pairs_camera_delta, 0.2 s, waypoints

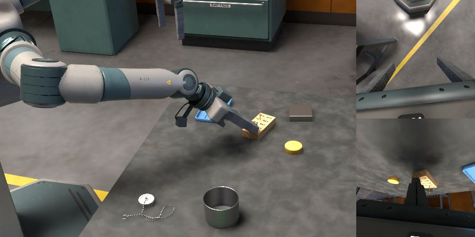R 201 24 1501, 76 43 49, -25 -50 83, 1. L -25 -318 1978, 8 84 54, -48 -44 76, 128. Camera 887, -9 -84 -54

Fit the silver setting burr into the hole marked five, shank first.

R: position x=+0 y=+0 z=+0 grip=+14 | L: position x=+0 y=+0 z=+0 rotation rx=+0.0 ry=+0.0 rz=-0.1
